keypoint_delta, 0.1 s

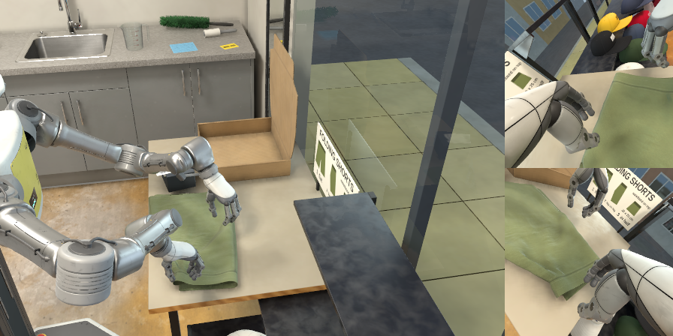R -210 1057 989, -7 100 -4, 87 8 48, 40, tips 14 23 134, 25 79 135, 7 79 135, -11 79 131. L -107 1023 1204, -6 100 4, -82 -8 56, 33, tips 15 -26 134, 25 -75 136, 6 -76 136, -11 -76 132. Base. Camera 1139, 0 57 82, 100 0 0

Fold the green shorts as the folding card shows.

R496505502500501498506500505t500500500i500500500m500499500 L507504467506502504506499489t500500500i501500500m500500500r500500500 B500500500
